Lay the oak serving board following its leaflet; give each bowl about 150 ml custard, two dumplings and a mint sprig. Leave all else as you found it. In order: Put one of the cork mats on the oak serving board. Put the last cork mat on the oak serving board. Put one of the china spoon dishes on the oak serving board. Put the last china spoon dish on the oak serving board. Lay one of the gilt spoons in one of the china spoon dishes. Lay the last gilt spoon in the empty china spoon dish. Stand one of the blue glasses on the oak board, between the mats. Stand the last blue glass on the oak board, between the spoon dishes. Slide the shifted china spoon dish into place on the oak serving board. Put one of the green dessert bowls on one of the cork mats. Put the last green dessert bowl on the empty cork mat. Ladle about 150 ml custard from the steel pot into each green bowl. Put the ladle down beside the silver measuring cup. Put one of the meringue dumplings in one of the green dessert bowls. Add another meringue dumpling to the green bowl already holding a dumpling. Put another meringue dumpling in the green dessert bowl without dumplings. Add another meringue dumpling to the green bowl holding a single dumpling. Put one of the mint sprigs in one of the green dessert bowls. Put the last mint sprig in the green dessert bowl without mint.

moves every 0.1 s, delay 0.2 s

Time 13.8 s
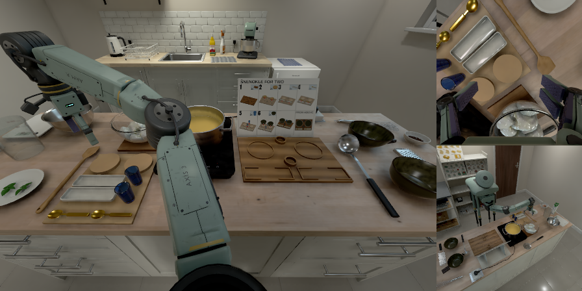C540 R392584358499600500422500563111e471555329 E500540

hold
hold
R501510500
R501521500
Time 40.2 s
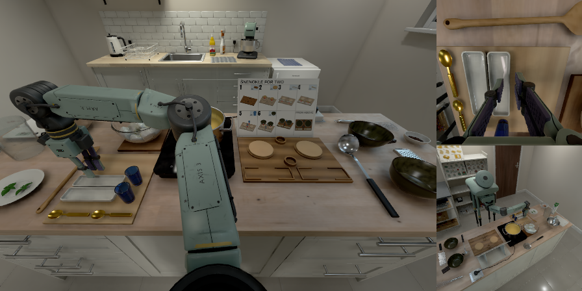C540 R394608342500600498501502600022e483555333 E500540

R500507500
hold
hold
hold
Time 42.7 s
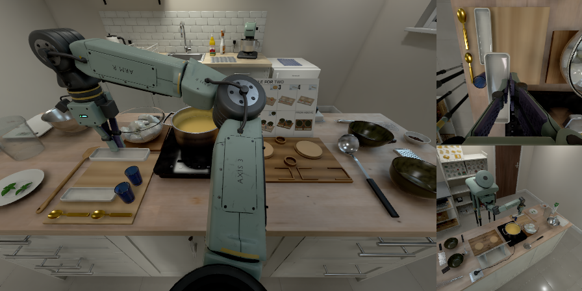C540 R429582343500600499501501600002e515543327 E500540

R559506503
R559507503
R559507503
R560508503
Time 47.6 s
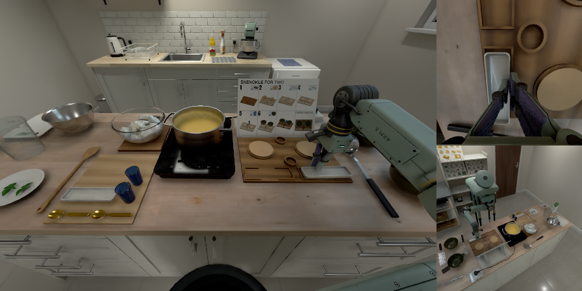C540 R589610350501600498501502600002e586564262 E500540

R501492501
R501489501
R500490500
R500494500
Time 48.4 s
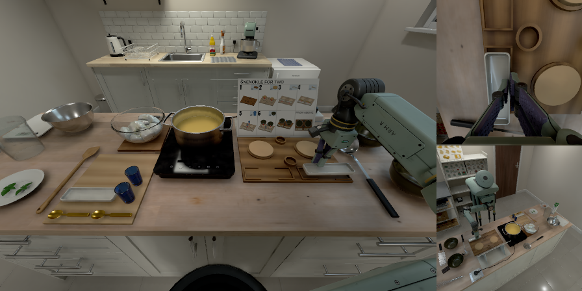C540 R589606350500600498501502600002e585562263 E500540

R498503500502500498500
R496506500505500498500
R497507500
R499506500502500500500
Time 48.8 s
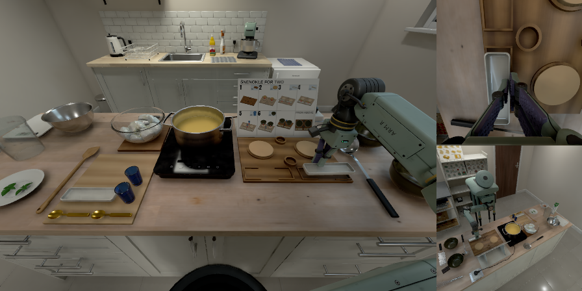C540 R589607350502600500501500600002e585562260 E500540

R498504499
R496502497
R497503497498500500500
R499503499496500501500
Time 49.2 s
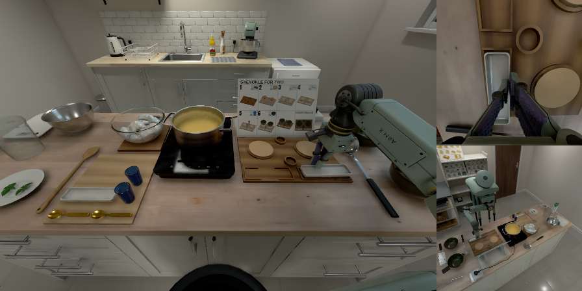C540 R588609350502600504501496600002e586564259 E500540

R501504501496500501500
R501505501497500501500
R501504501498500501500
R501503500
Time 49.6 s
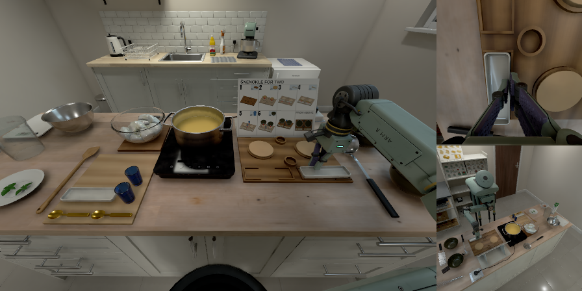C540 R587610350501600499501501600002e586564262 E500540

hold
hold
R501502500502500500500
R501502500503500501500
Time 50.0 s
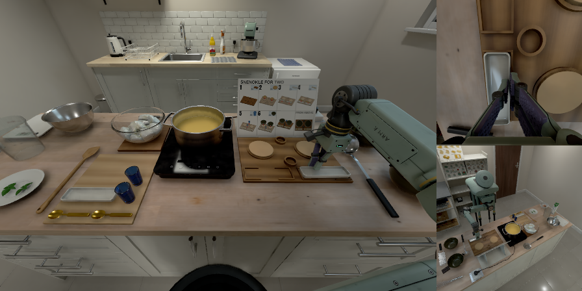C540 R587610350500600498501502600002e586564262 E500540

R501502499503499501500
R501502499503499501500
R501501500502500500500
hold
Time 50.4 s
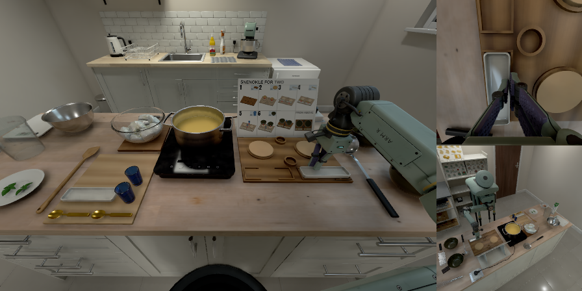C540 R588610350499600502500498600002e586565260 E500540

hold
R501501500501500500514
hold
hold
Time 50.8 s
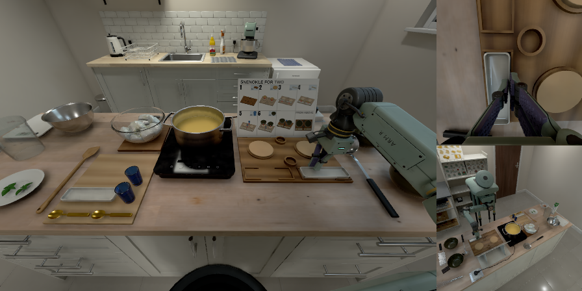C540 R588611350498600503500497600002e586565259 E500540

hold
hold
hold
R500496500
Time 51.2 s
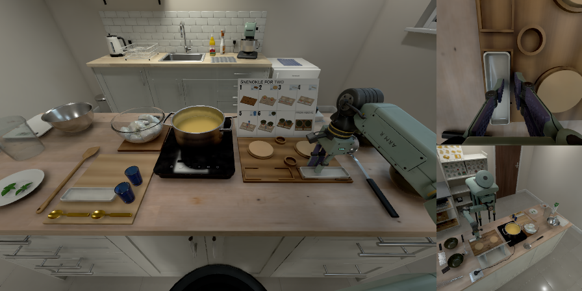C540 R588611350498600504500496600020e586565259 E500540

R499488500
R493483499
R483484497
R469486495
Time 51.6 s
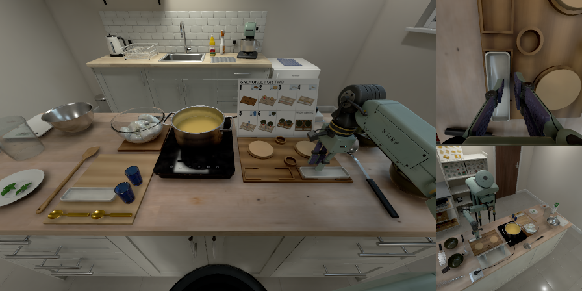C540 R587607350499600504500496600020e586563259 E500540

R456487494
R448490492499500500500
R444491492
R443492492
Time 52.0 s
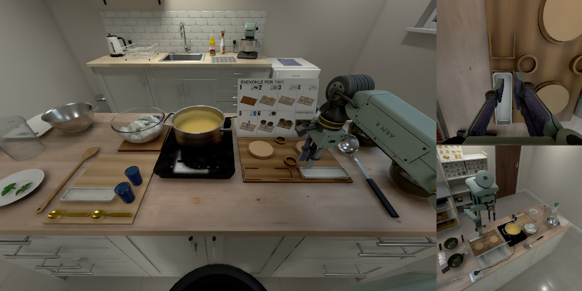C540 R571602347499600504500496600020e585559258 E500540

R443493492
R443494492
R443494493
R444495493
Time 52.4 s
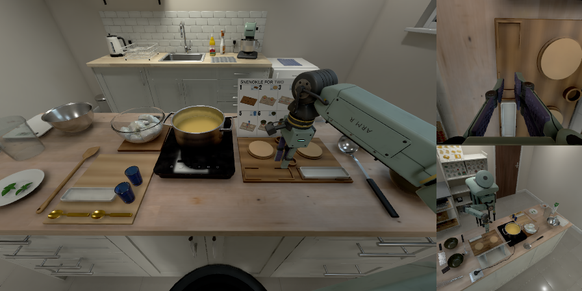C540 R547599344500600503500497600020e583555261 E500540

R443495493499500500500e488481519
R442496492e489490526
R443496492e491500532
R443496492e489501535
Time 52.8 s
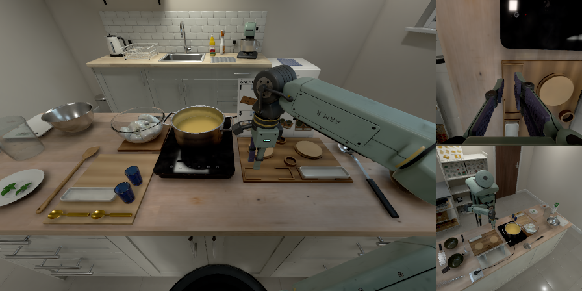C540 R524596341500600502501498600020e579548269 E500540

R444496492e486502540
R444496492e482498540
R444497493e478500543
R443497493499500501500e473499544
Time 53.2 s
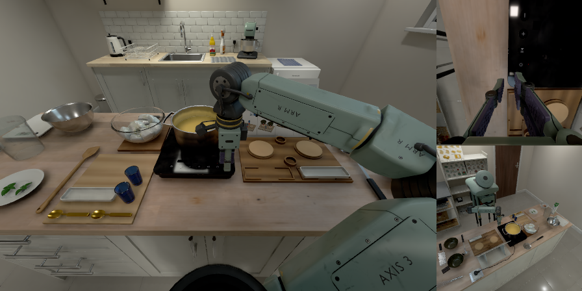C540 R501595338500600502501498600020e573549285 E500540

R443497492e469497542
R444497492e466500543
R444497492e462498540
R443498493e457501541
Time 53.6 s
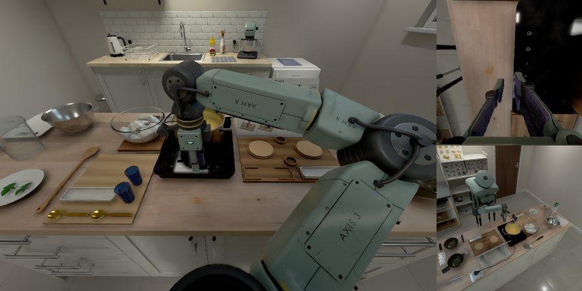C540 R477593335500600501501499600020e560547303 E500540

R443498493500501500500e453502539
R442498492
R444499492e449500529
R444499492e448505528
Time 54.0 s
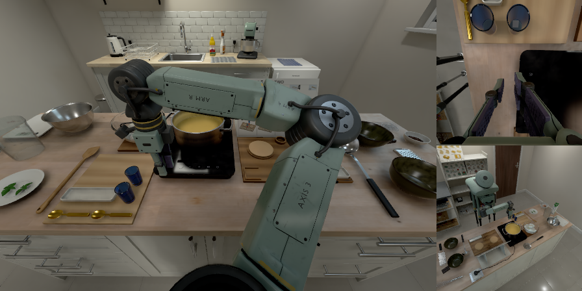C540 R453593332501600501502499600020e541547319 E500540

R444500493e448502522
R443500493499500501500
R444500492
R444501492e443509513
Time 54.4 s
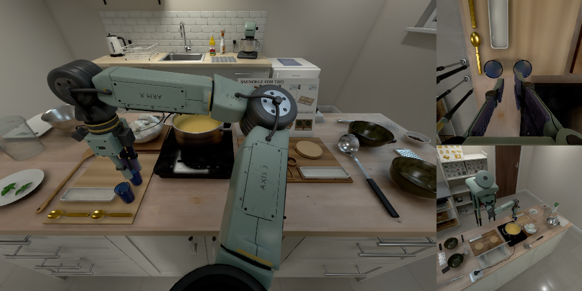C540 R430592329501600500502500600020e519547328 E500540

R444502493e442513511
R447503493e447508504
R454503494e455501498
R465503496
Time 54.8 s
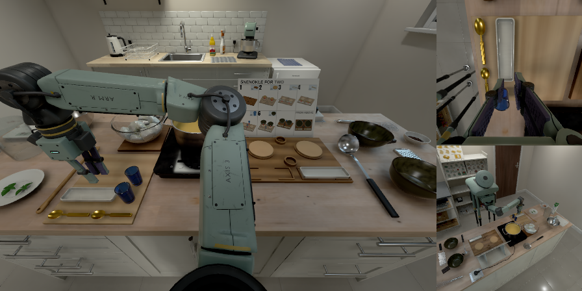C540 R407593325501600500502500600020e495549331 E500540

R475504498
R486504499
R492504500
hold
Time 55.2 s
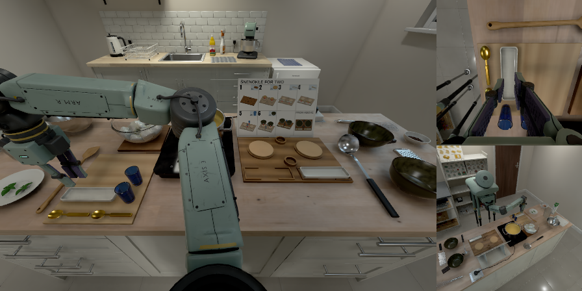C540 R396595324500600500502500600020e484550331 E500540

R499501500
hold
R500500500
hold
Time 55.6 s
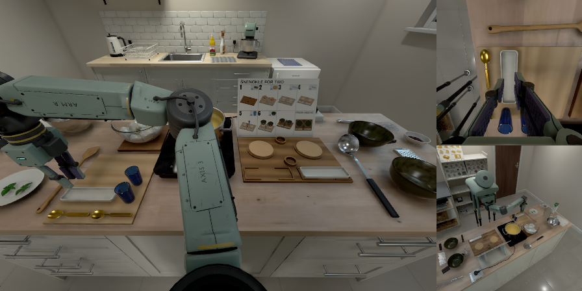C540 R395595324500600500502500600020e483550331 E500540

R500503500500500500538
R500508500
R500512500
R500513500
R500513499
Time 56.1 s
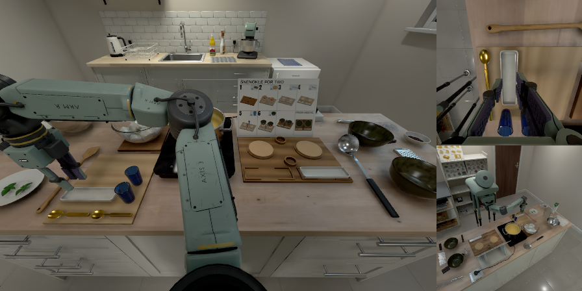C540 R395598324500600500502500600034e484552331 E500540

R500513499
R500514500
R500516500500499500500
R500516500
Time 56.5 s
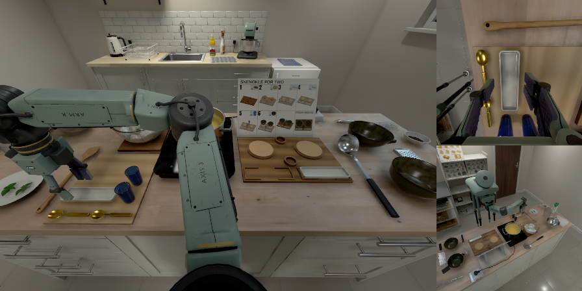C540 R395604324500600500502500600058e484554332 E500540

R500514500
R500511500
R500508500
hold
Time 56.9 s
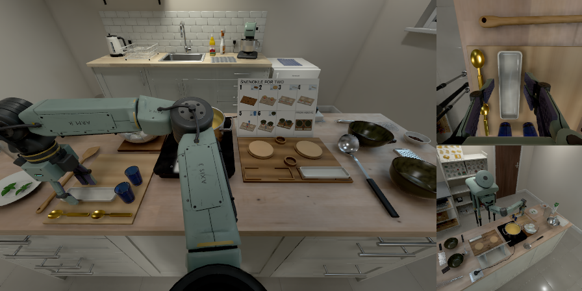C540 R395610324500600500501500600058e484557333 E500540

hold
R500500500
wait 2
R500500500500500500460
R500500500500500500460
R500500500500500500460
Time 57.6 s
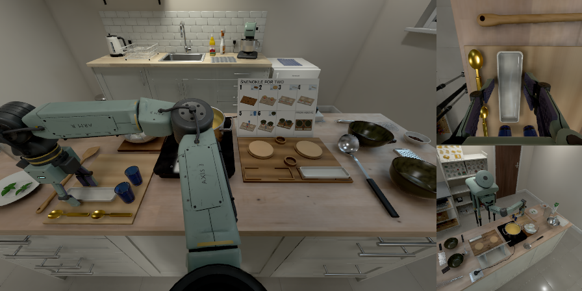C540 R395611324500600500501500600057e484557333 E500540

R500500500500500500460
R500500500500500500460
R500500500500500500490
R500500500500500500490
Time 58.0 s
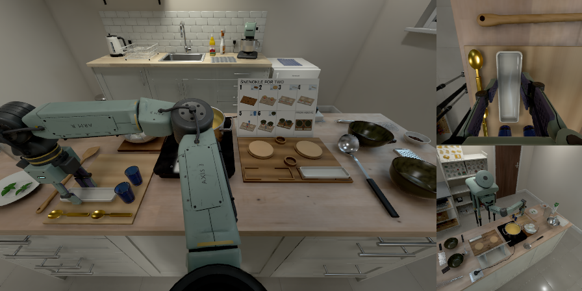C540 R394611324500600500501500600044e484557333 E500540

R500500500500500500490
R500493500
R500481500
R502466501
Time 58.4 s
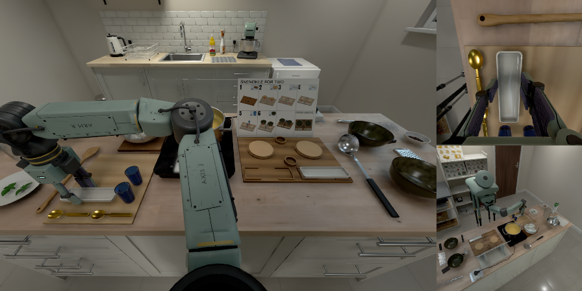C540 R395611324500600500501500600044e484557333 E500540

R505453501
R513451503
R522459504
R534475507
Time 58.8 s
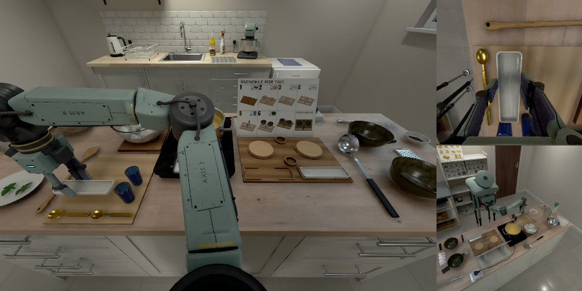C540 R396596324500600500501500600044e486549331 E500540

R546488510
R554498511
R557503510
R557505509
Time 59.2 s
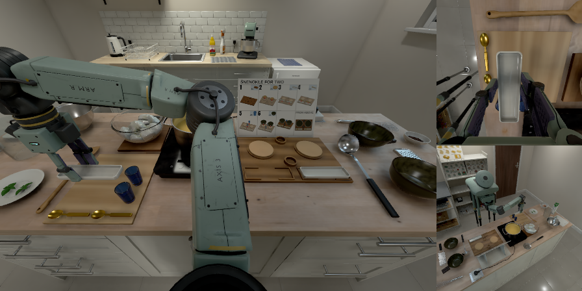C540 R412586327499600501501499600044e503547330 E500540

R558505509
R560505509
R559504509e553516488
R559504509e551519486
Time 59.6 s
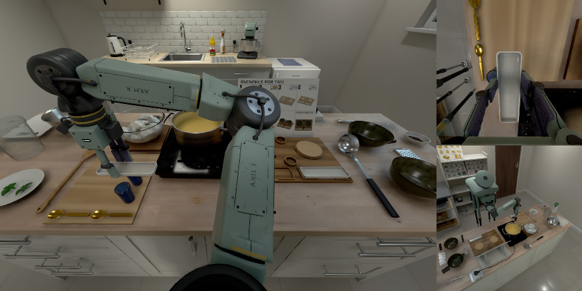C540 R435588331499600501501499600044e526551328 E500540

R560504509e554509476
R560504509e552500468
R559503508e548502466
R557503508e545500462
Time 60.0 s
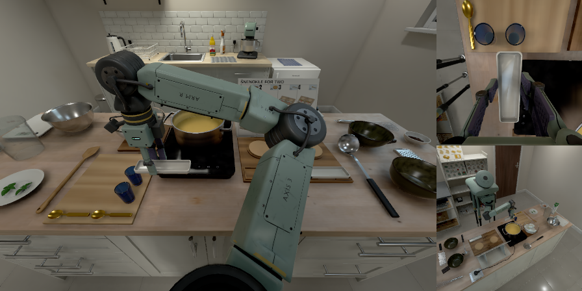C540 R460590334499600501501499600044e548555318 E500540

R558504509e542499459
R559504509e539495454
R559504509e534501457
R558503508e529501458
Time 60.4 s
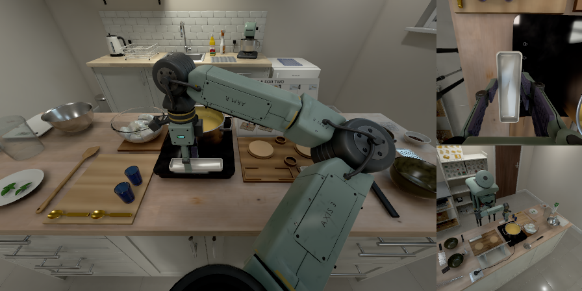C540 R484591338499600500501500600044e566555301 E500540

R558504508e525501458
R558505508e521503461
R559506509e517498460
R557507509e514500465
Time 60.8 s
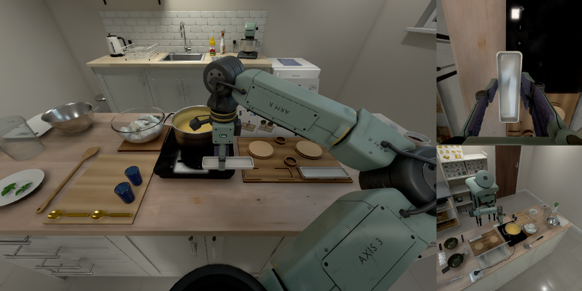C540 R508593341499600500501500600044e577557284 E500540

R555509508e512507472
R547513506e510512480
R534516505e506503482
R520516503e502495486
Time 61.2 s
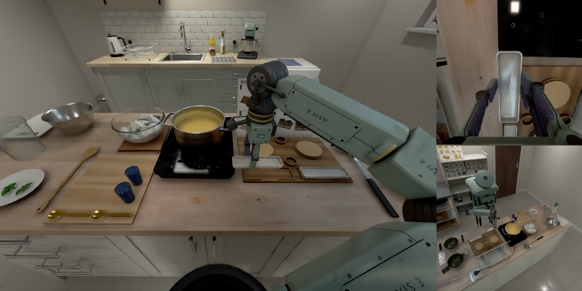C540 R531597344499600500501500600044e582559272 E500540

R509515502e501497492
R502512501
R500508500
R499504500
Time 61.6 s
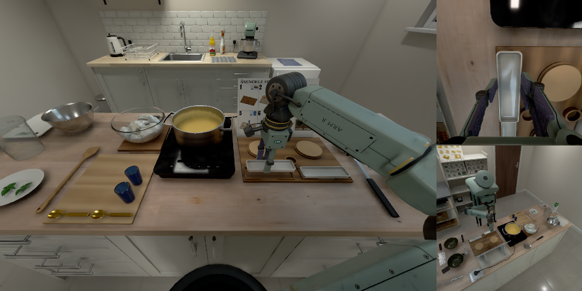C540 R539603345500600500501500600044e583559268 E500540

hold
hold
R500499500
hold
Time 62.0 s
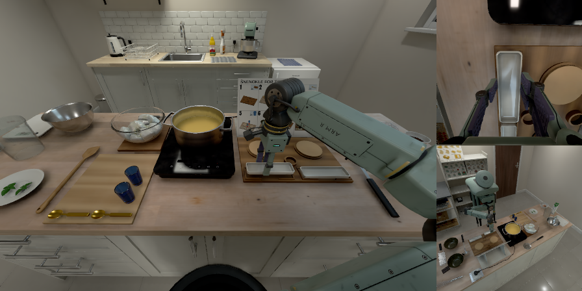C540 R539605345500600500501500600044e583559268 E500540

hold
R501504500503500499500
R502508500505500498500
R502509500504500498500
R501507500502500499500
R498504498
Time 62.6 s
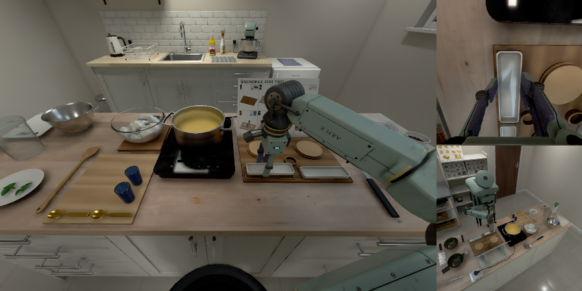C540 R539607345502600505501495600044e584560266 E500540

R497502496
R498501497498500501500
R499502500496500501500
R500504501496500502500
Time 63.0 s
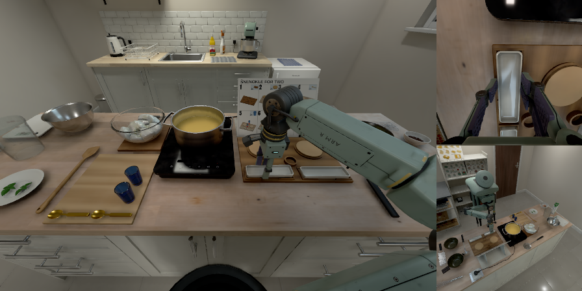C540 R539609345502600506501494600044e584561265 E500540

R501505501497500501500
hold
R501501501499500500500
hold
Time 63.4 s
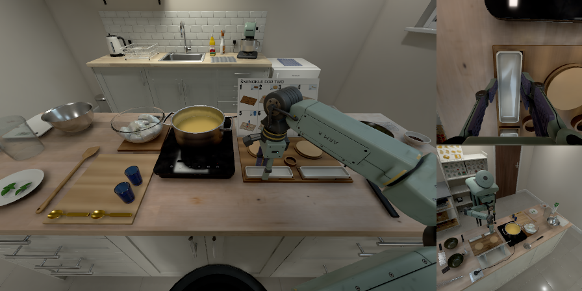C540 R539610345500600501501499600044e584562268 E500540

hold
R500501500500500500513
hold
hold
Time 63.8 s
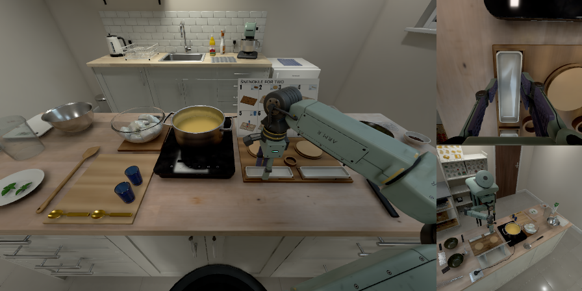C540 R539610345500600500501500600044e584562268 E500540

hold
hold
hold
R500498500
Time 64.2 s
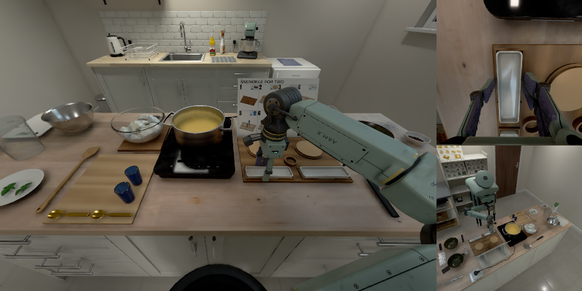C540 R539610345500600500501500600057e584562268 E500540

R500491500
R498484499
R487481497
R475481494
R461482490
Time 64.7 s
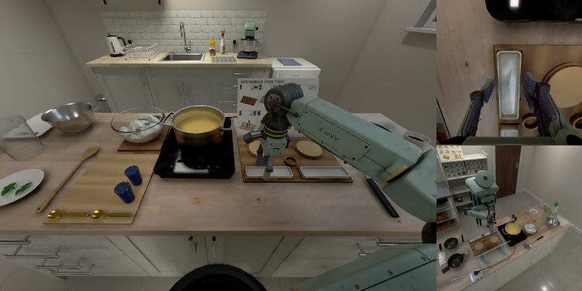C540 R538606345500600500501500600057e583559268 E500540

R452484487
R447486486
R445488486
R446490486e485489527
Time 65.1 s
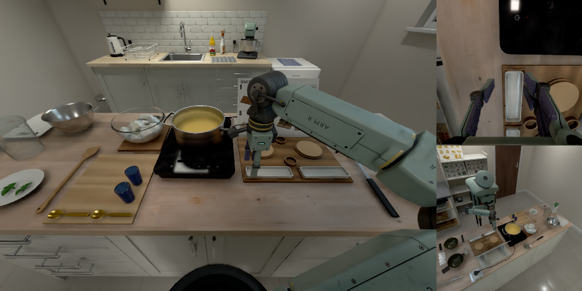C540 R522599341500600501501499600057e579552274 E500540

R445492486e484495533
R445493486e481495536
R444494485e477499541
R445495485e473499541
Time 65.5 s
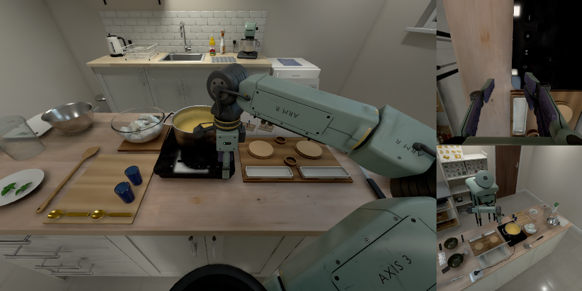C540 R499595335501600500501500600057e572548287 E500540

R444496485e469503545
R445496486e464497541
R444497486e460497540
R445498486e456497537
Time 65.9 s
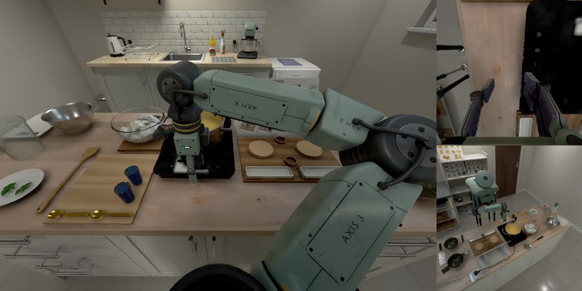C540 R476593329500600500501500600057e559547305 E500540

R445499486e452503538
R444499486e449503535
R445500486e448500528
R445500485e445504526
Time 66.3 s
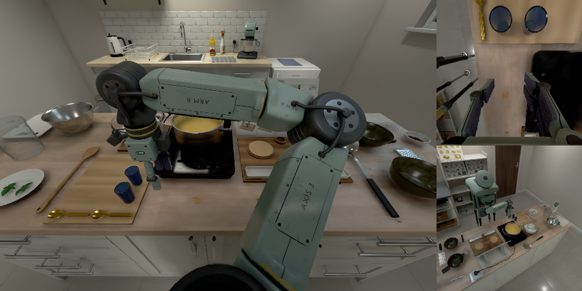C540 R453592323501600500501500600057e539547320 E500540

R446501485e444503521
R445502486e444498514
R444502486e442501511
R445502486500501501500e441509510
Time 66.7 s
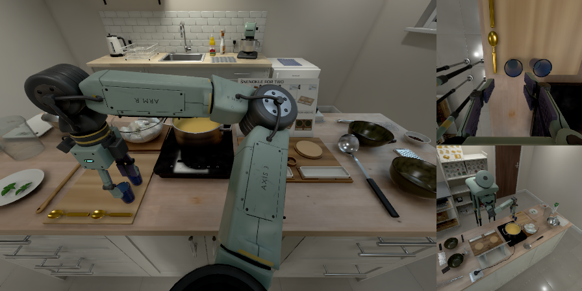C540 R430592317501600500501500600057e515546329 E500540

R447504487e444508505
R452506488
R460506490
R471505493
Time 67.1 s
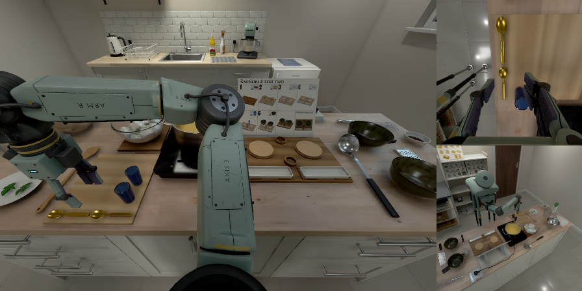C540 R408593311501600500502500600057e492548331 E500540

R482505497
R490505498
R495505499
hold
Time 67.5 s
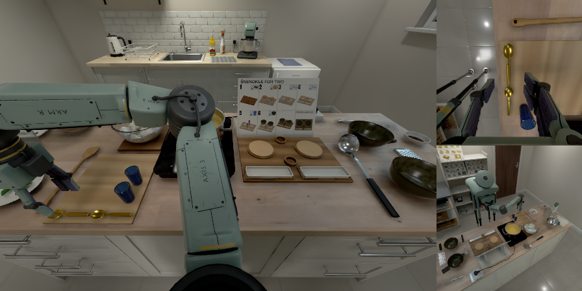C540 R397595309501600500502500600057e483549330 E500540

hold
hold
R501505501500500500462
R501511500500499500500
